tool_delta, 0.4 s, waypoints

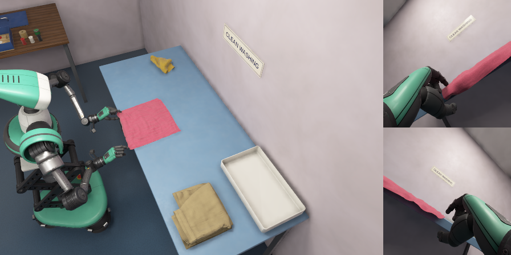R -386 1525 1050, 82 42 39, 38 -91 17, 29, tips 15 16 124, 15 77 126, 6 44 75, -10 40 66, -22 40 59. L -479 1532 1360, 77 52 36, -48 85 -22, 29, tips 15 -16 124, 15 -77 125, 6 -44 74, -10 -40 66, -21 -39 60. Base. Camera 2320, 2 77 63, 100 -2 0

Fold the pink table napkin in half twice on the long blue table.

R500500500500500500501t500500500i500501500m500500499r500500500l500500500 L500502502500500500501t500500500i500500500m500500500r500500500l500500500 B500500500
